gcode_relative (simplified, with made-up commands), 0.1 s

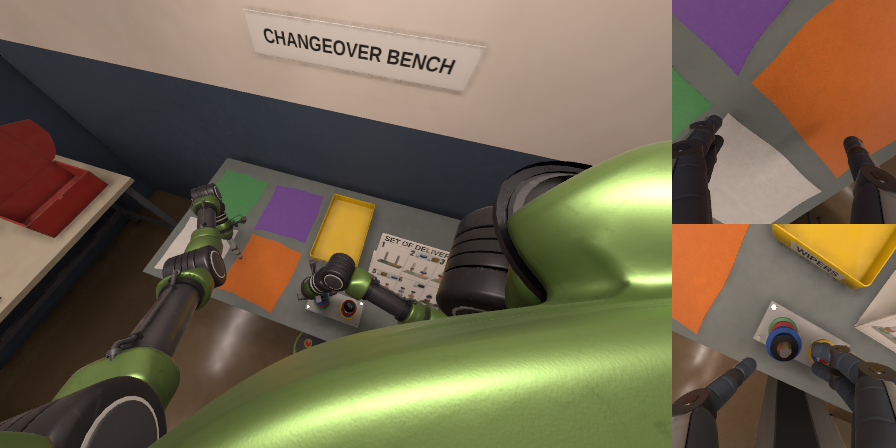R 252 -26 166, 2 -3 -100, -10 -99 3, 59, tips 0 -39 145, 12 37 146, -12 38 146. L 599 220 99, 0 0 -100, -100 0 0, 126, tips 0 75 145, 12 -74 147, -12 -74 147. Base. Head -22 62. Camera 93 -24 957, 43 -17 -88, -37 -93 0

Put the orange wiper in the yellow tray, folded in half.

T1 G91 G1 X-0.4 Y-1.0 Z0.1 A0.0 B0.0 C0.0 S59.6
T2 G91 G1 X-0.4 Y-1.0 Z0.5
M100 (base) 3.0 5.0 -0.4
